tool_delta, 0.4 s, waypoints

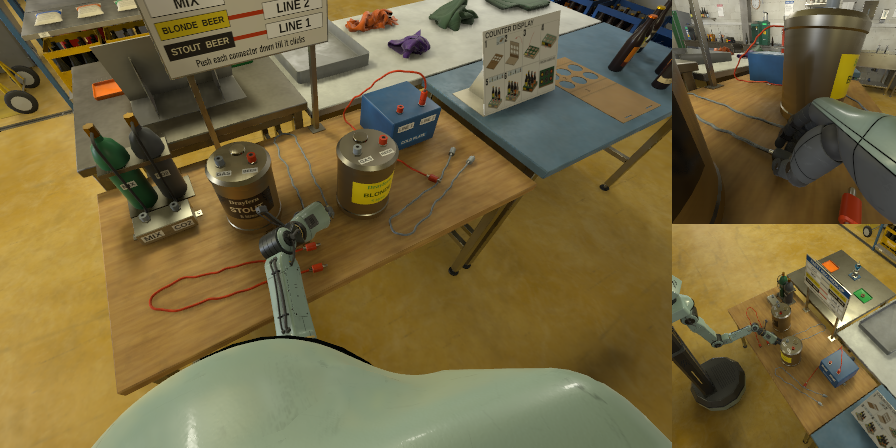R -91 777 591, -19 82 54, 83 -16 53, 16, tips 20 40 147, 30 76 149, 8 75 149, -13 50 70. Base. Head -30 54. Camera 798, 0 81 59, 100 0 0

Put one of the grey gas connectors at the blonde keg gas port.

R496502497501500499484t501507498i500495499m499496499r500501497 B500500500
